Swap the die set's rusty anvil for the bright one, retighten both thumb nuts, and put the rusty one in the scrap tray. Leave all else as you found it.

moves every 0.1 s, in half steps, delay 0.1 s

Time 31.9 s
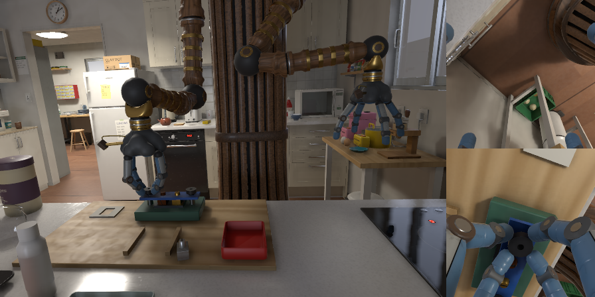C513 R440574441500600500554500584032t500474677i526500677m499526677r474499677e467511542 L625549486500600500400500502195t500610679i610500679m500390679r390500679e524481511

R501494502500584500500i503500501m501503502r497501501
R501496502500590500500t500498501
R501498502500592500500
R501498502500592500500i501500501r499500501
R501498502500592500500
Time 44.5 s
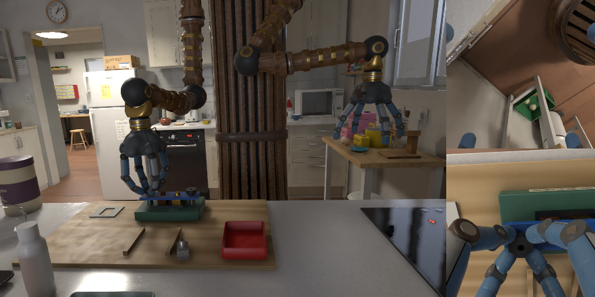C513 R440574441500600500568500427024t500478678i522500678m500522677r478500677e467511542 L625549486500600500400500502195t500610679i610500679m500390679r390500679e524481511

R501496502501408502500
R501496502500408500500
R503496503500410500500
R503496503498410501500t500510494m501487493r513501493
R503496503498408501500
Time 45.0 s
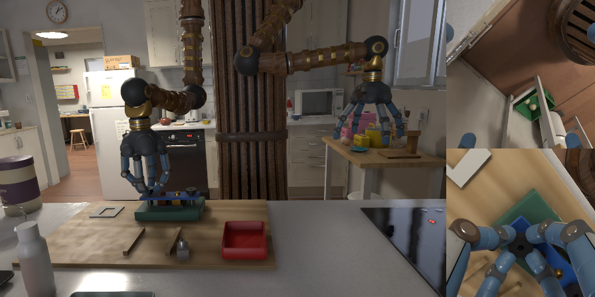C513 R440574441500600500600500506024t500478678i522500678m500522677r478500677e467511542 L625549486500600500400500502195t500610679i610500679m500390679r390500679e524481511

R503494503500408500500
R503490503500408500500
R501490502500412500500
R501494502500444500500
hold
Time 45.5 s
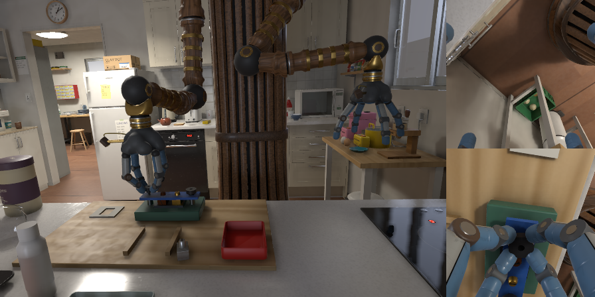C513 R440572441500600500560500580024t500479677i522500678m501523677r478501677e467511542 L625549486500600500400500502195t500610679i610500679m500390679r390500679e524481511

R501498502500498500500
hold
R501496502500502500500
R496488498500516500500m499486492r513499493
R488478489498534501500
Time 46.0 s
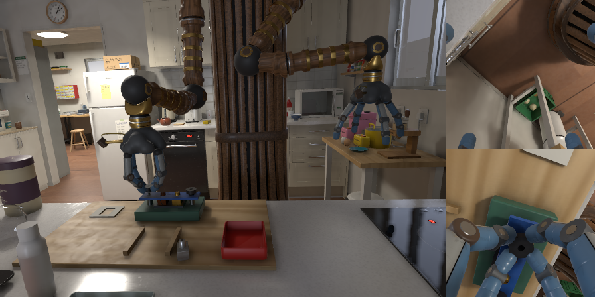C513 R440572441500600500554499584024t500479677i522500678m501523677r478501677e467511542 L625549486500600500400500502195t500610679i610500679m500390679r390500679e524481511

R478480476500556500500
R471488467500576500500
R466494461500586500500e478490451
R463496460500588500500
R462498462500588500500
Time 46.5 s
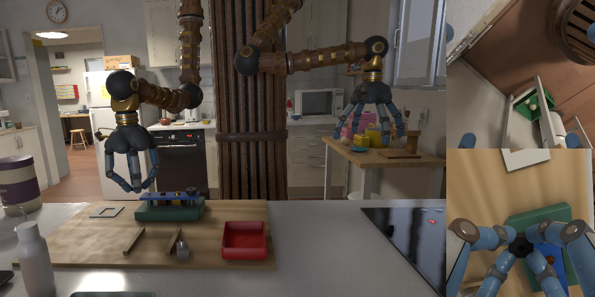C513 R432569433500600500594500534024t500478677i522500678m500522677r478501677e464510533 L625549486500600500400500502195t500610679i610500679m500390679r390500679e524481511

R466498461500586500500
R466500461500586503500
R466504463500588503500
R469518468498588501500
R475530472498586501500i486502492m499487493
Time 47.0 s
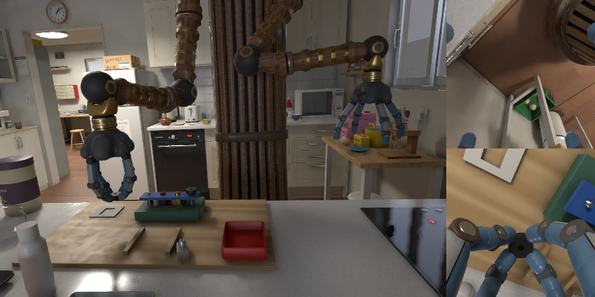C513 R422570422500600501588500453024t500478677i522500678m500522677r478501677e460506520 L624549486500600500400500502195t500610679i610500679m500390679r390500679e524481511

R482540478498586501500
R490546488498586501500
R495550497498586501500
R499550498498584501500
R500542500498556501500
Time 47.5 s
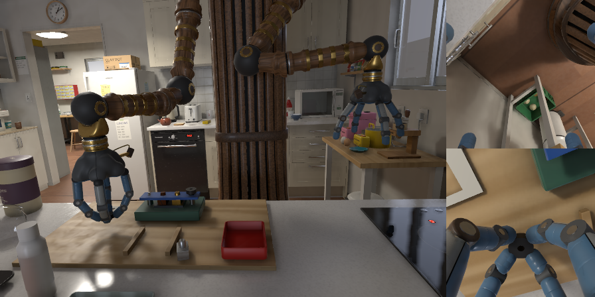C513 R418583417500600501525501403024t500479677i522501677m500523677r478501677e459504513 L624549486500600500400500502195t500610679i610500679m500390679r390500679e524481511

R501530502498522501500t500508496i489500494m500489494r511500495
R503516503t500503499i496500498m500496498r504500498
R503504503t500499500i501500500m500501500r499500500
Rt500499500r499500500
R501498502t500498500i501500500m500501500r498500500
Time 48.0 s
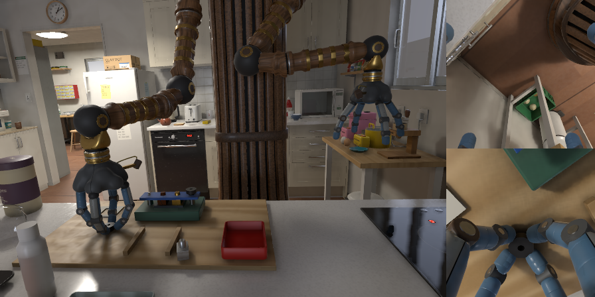C513 R418590417500600500508500400027t500477678i524501678m500524677r476501678e459503512 L624549486500600500400500502195t500610679i610500679m500390679r390500679e524481511

Rt500498500i502500500m500502500r498500500
Rt500496500i504500500m500504500r496500500
hold
Rt500496500i504500500r497500500
R503488503t500497501i503500501m500502501r497499501
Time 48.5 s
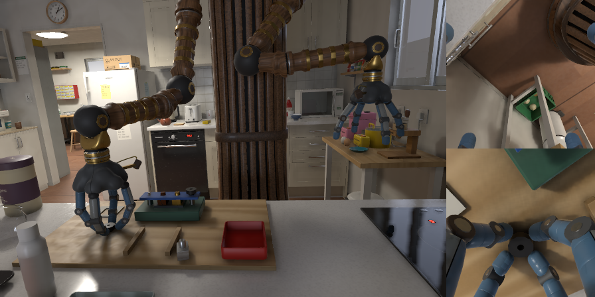C513 R418590417500600500508500400036t500473678i527501678m500528677r472501678e459503511 L624549486500600500400500502195t500610679i610500679m500390679r390500679e524481511

R503472503m500502501
R504450502500522500500t500498501i502499501
R508428504500558500500t500499500
R519420508500580500500r499500500
R534426514500586500500
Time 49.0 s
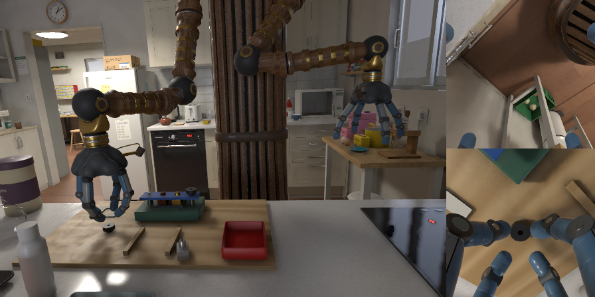C513 R419577417500600499480499402041t500470679i530500679m500530678r470500679e460504513 L624549486500600500400500502195t500610679i610500679m500390679r390500679e524481511

R550446524502584499500
R564470528502582499500
R571488531502580499500
R573494531502578499500
R573498531502578499500
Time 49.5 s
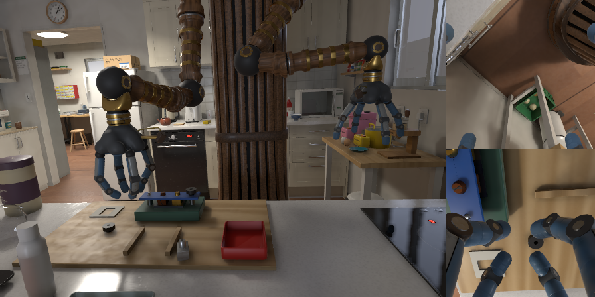C513 R434567423500600499416499445041t500469679i530500679m500530678r469500679e467507521 L625549486500600500400500502195t500610679i610500679m500390679r390500679e524481511

R573500531502576499500
R572500529502574499500
R569498529500574500500
R569498529500574500500
R569498529499574498500
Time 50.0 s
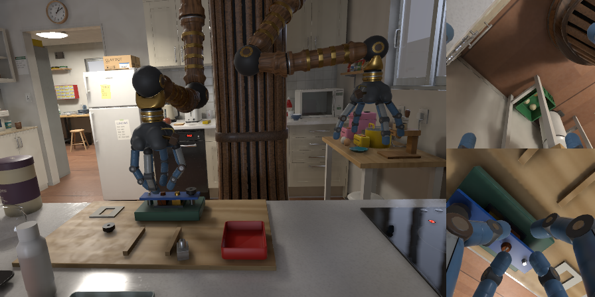C513 R453567431499600500401499515041t500469679i530500679m500530678r469500679e470510533 L625549486500600500400500502195t500610679i610500679m500390679r390500679e524481511

R569500529500576497500
R567500529500572497500
R560498524500562500500
R545500521500548500500
R524498511502524499500
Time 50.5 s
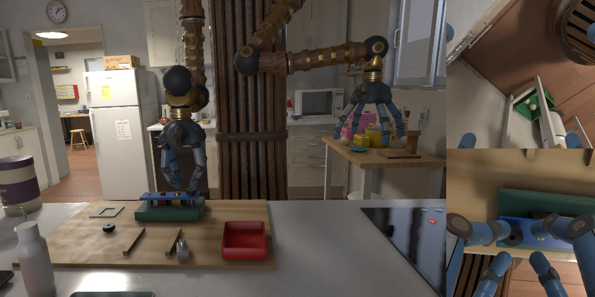C513 R471567438499600500430500571041t500469679i530500679m500530678r469500679e471511541 L625549486500600500400500502195t500610679i610500679m500390679r390500679e524481511

R507498505502506499500
hold
hold
hold
R501516502
